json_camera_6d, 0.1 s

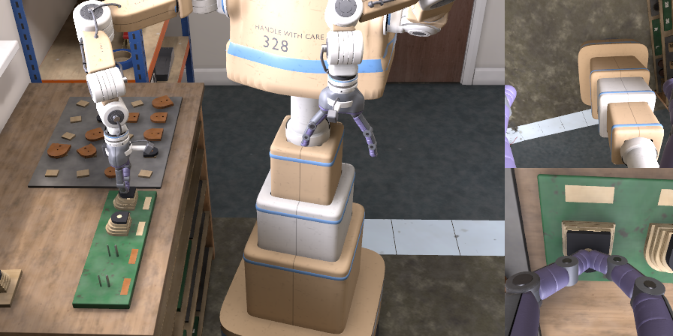R -326 49 1831, 3 79 61, -5 61 -79, 0, tips 0 -5 144, 0 4 145. L 186 -48 1521, 3 79 61, -96 -16 25, 126, tips 0 75 146, 0 -74 147. Base. Camera 2022, -3 -79 -61
{"right": {"position": [-0.326, 0.049, 1.831], "rotation": [0.998, 0.011, -0.059, -0.053, 0.608, -0.792], "gripper": 0.000, "thumb": [0.000, -0.005, 0.144], "index": [0.000, 0.004, 0.145]}, "left": {"position": [0.186, -0.048, 1.521], "rotation": [-0.292, 0.594, -0.750, -0.956, -0.155, 0.249], "gripper": 0.126, "thumb": [0.000, 0.075, 0.146], "index": [0.000, -0.074, 0.147]}, "base": [0.000, 0.000, 0.000]}

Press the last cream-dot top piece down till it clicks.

{"right": {"position": [-0.325, 0.059, 1.840], "rotation": [0.998, 0.009, -0.059, -0.052, 0.610, -0.790], "gripper": 0.000, "thumb": [0.000, 0.029, 0.118], "index": [0.000, -0.042, 0.102]}, "left": {"position": [0.186, -0.048, 1.521], "rotation": [-0.292, 0.595, -0.749, -0.956, -0.155, 0.249], "gripper": 0.126, "thumb": [0.000, 0.075, 0.146], "index": [0.000, -0.074, 0.147]}, "base": [0.000, 0.000, 0.000]}
